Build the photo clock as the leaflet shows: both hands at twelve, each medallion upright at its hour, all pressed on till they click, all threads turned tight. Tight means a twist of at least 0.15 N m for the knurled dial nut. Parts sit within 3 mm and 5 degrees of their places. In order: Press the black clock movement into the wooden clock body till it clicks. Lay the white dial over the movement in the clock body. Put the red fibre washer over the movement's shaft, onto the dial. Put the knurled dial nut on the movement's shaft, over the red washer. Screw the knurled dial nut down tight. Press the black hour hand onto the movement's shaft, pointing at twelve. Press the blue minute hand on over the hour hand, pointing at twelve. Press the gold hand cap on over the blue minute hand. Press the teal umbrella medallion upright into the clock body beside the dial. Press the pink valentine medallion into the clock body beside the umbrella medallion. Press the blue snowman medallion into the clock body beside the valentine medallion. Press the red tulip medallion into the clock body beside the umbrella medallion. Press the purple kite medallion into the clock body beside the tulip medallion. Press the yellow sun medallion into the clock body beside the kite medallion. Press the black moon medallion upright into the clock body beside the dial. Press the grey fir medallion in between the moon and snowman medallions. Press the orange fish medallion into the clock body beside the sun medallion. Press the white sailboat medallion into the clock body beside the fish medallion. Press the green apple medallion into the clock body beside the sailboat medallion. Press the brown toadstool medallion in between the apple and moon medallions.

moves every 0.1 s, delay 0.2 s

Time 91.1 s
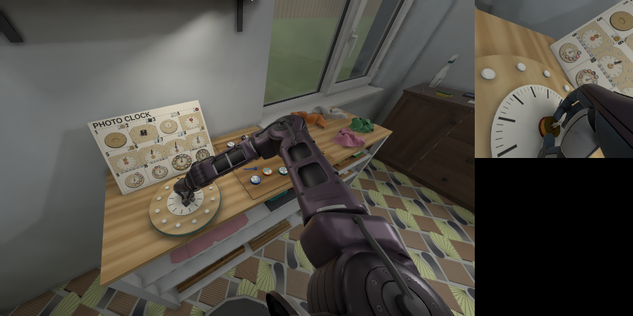C542 R449630336498600501421497561012t514522591i514557592m505536562r491533555l482533550e529559330

R500501497500551500500t501511495i502488495m500500497r500500497e451488494
R499501497500550499500t501512495m500500497l500500498e443475490
R499501498500550499500t501513495i503487494r500500498
R499500498501550499500i503486494m500500498r500501498l500500498
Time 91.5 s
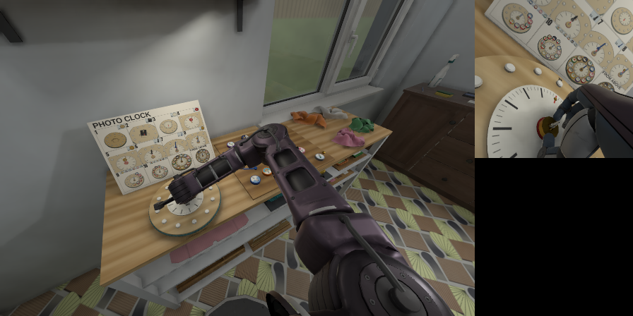C542 R450630336499600503477497597011t514522590i514555591m505536559r492533553l482533548e512557327

R500500499501551499500t501514494m500500498l500501498
R499501499500550499500i501485493r500501498
R499501500500548499500t502516493i501484492m500501498
R499500500500532500500e471493479
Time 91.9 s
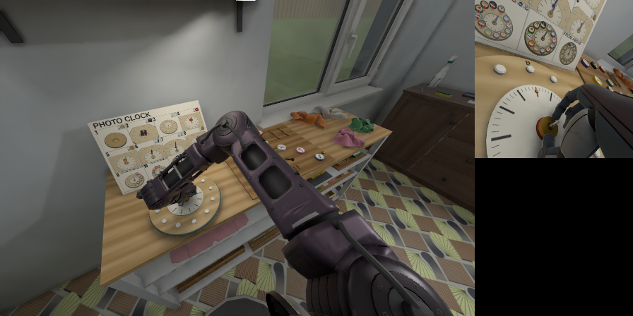C542 R450630335501600503543497590011t514522591i516555592m505536556r492534550l482533545e491547319

Rt501517492r500501499l500501499
Ri503483491m500500499
R500500500500500500500t502518491i504483490r500501498l500501499
hold
